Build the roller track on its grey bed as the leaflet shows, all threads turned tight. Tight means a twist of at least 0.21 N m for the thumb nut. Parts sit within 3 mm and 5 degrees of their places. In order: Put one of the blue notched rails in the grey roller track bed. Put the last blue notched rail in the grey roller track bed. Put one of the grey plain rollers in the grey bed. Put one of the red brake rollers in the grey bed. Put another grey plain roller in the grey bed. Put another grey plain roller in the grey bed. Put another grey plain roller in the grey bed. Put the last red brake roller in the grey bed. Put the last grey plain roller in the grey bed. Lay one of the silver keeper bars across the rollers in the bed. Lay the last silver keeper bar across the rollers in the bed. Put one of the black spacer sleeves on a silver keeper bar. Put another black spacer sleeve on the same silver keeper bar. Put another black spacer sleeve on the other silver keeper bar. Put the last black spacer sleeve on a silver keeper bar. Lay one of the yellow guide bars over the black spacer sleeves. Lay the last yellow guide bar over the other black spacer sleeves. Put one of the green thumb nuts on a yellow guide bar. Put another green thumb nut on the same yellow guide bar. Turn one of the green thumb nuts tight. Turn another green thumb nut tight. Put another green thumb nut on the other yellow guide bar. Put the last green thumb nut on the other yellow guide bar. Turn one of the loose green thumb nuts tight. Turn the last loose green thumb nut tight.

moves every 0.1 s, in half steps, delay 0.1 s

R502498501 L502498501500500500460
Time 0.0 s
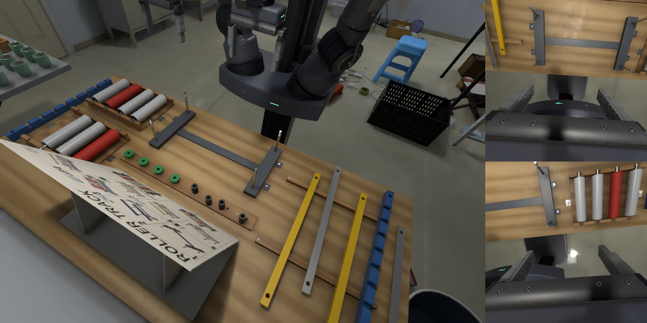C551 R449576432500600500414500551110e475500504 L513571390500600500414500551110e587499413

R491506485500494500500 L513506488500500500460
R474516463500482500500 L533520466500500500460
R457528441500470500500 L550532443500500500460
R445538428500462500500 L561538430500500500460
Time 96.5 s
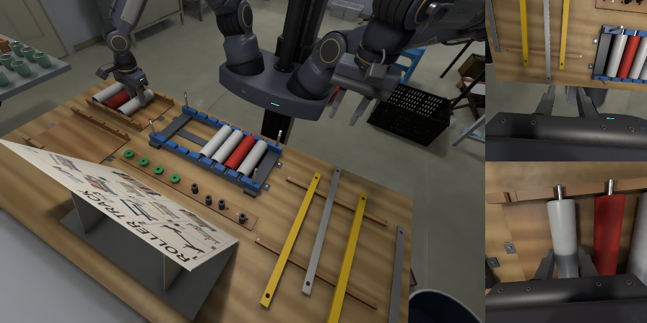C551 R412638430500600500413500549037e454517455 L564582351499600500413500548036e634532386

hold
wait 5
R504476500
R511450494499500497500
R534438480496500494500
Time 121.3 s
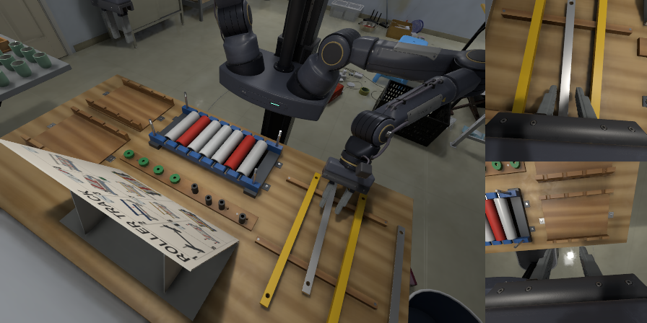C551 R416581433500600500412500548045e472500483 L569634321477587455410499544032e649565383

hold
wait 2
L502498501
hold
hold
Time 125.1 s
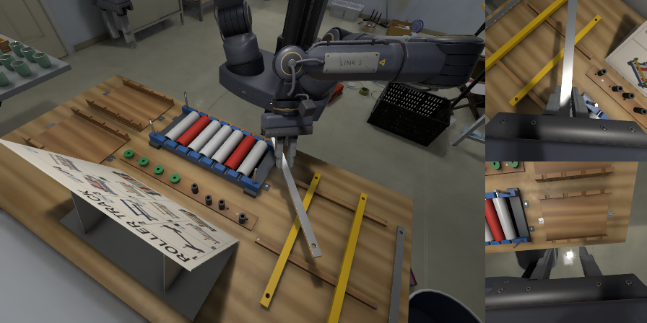C551 R415581433500600500412500548045e472500482 L532608338510587451402500480017e608549362

L408488549497466501500e368464506
L408490549497464501500e365452524
L410490545499464502500e372466532
L411492543499464502500e376476540
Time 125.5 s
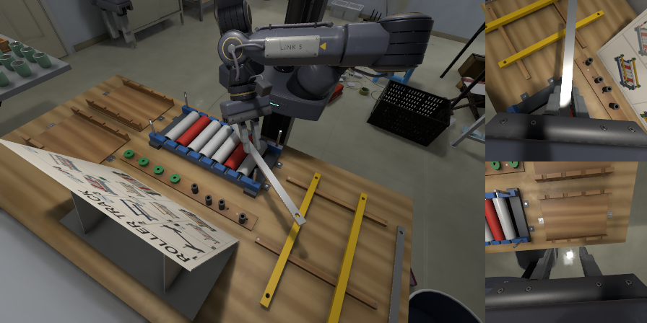C551 R415581433500600500412500548045e472500482 L512606348523586455411500454017e578543362

L411496543500464500500e377480551
L412498540499466502500e384488556
L413502538499466502500e388504557
L416504535499464502500e389512565
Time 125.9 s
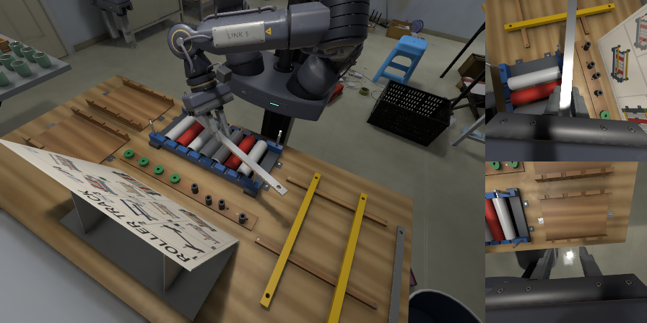C551 R415581433500600500412500548045e472500482 L493606357534587464427500431017e552539373

L420506532499464502500e393528564
L431510526499470502500e413542553
L452516517499480502500
L477524508499490502500
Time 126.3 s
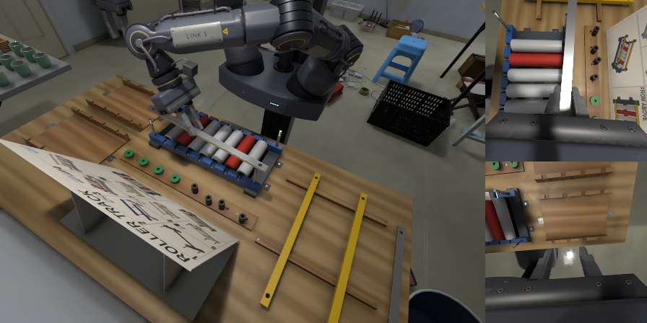C551 R415581433500600500412500548045e472500482 L476608363542587473447500415017e531545386

L495528502498496499500
L503518499
hold
hold
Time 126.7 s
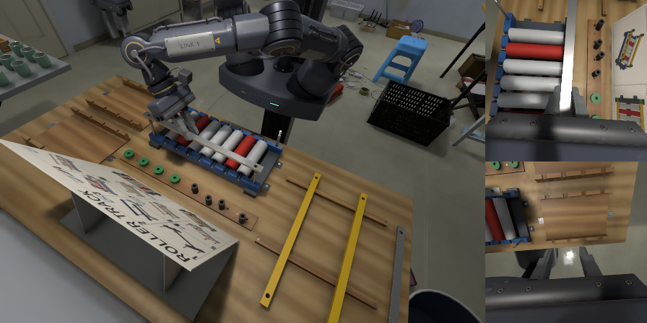C551 R415581433500600500412500548045e472500482 L474613363543586474449499414017e526550388

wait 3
L504498500
L506498500
hold
hold
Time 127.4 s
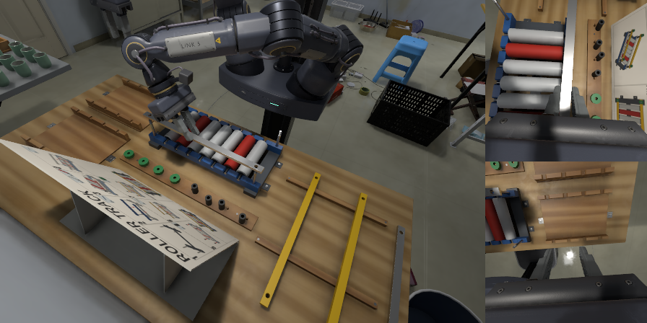C551 R415581433500600500412500548045e472500482 L475613363543586474449499414017e526549388

hold
L502498501502496501500
L500500500502494501500
L500504500
L501508503
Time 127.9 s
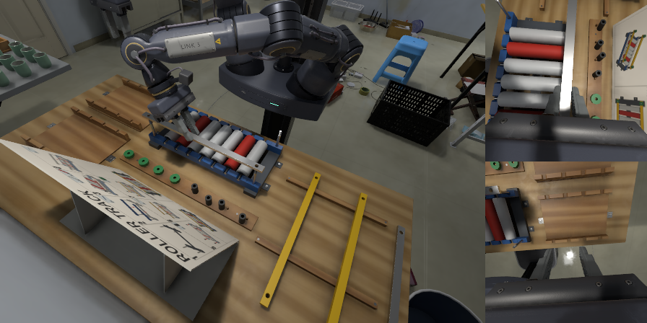C551 R415581433500600500412500548045e472500482 L475613363543587476451500413017e526550388

L504512502
L504516502
L504518502
L502516501
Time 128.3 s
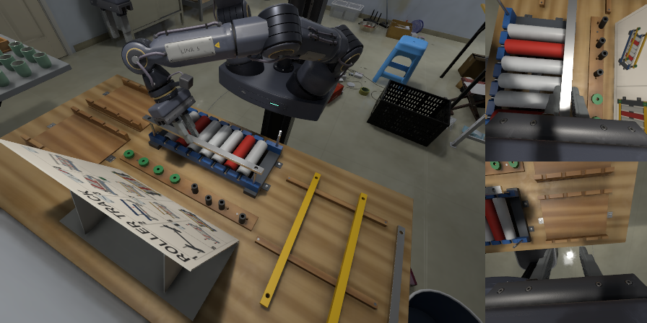C551 R415581433500600500412500548045e472500482 L474616363543587476452500413017e526551387

L502512501
L502508501
L504504502
hold
